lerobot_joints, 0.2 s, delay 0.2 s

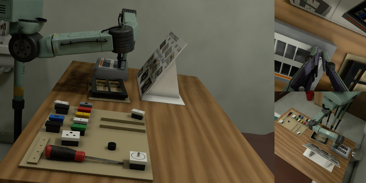R joints -12 101 -80 96 -78 98 -110, 479 452 69, 0 0 -100, 63 -77 0, 7. Torso joints 583. Base. Camera 939 -1144 454, -21 93 -29, 95 26 14
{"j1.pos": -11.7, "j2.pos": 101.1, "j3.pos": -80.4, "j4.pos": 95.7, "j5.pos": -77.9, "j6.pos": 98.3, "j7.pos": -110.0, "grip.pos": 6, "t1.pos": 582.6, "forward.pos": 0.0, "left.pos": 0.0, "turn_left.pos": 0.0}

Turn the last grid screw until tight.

{"j1.pos": -10.2, "j2.pos": 104.6, "j3.pos": -83.2, "j4.pos": 96.9, "j5.pos": -74.7, "j6.pos": 94.8, "j7.pos": -60.4, "grip.pos": 0, "t1.pos": 582.6, "forward.pos": -0.2, "left.pos": 0.1, "turn_left.pos": 0.0}
